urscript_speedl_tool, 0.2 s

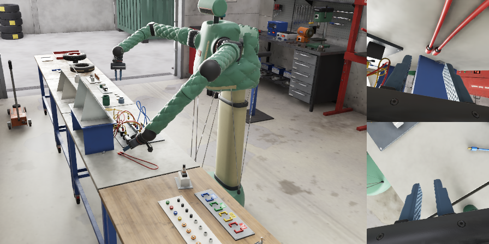R -481 771 2702, 2 94 -33, -100 0 -8, 21. L -310 988 1968, -64 65 41, -54 0 -84, 52. Base. Camera 1866, 1 38 92, 100 -2 0

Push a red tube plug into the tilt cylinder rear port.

speedl(in_tool([-0.001, 0.006, 0.004, 0.00, 0.00, 0.00]), a=5) # right
rq_move(206) # right
speedl(in_tool([0.031, -0.003, 0.102, 0.00, -0.02, 0.00]), a=5) # left
rq_move(203) # left
set_base([0.000, 0.000, 0.00])
